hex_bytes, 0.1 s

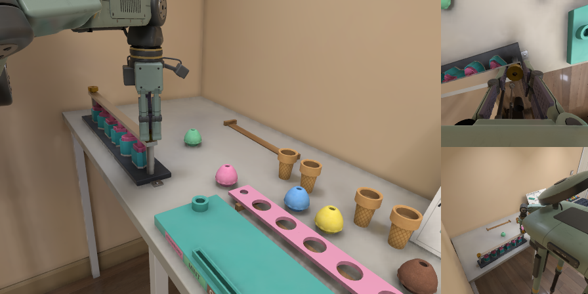R -142 246 631, 0 100 0, 33 0 -95, 29. Base. Camera 370, 2 41 91, 100 -6 0

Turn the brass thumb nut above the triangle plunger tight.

8047FE8027FE7FFA84FDC800800800
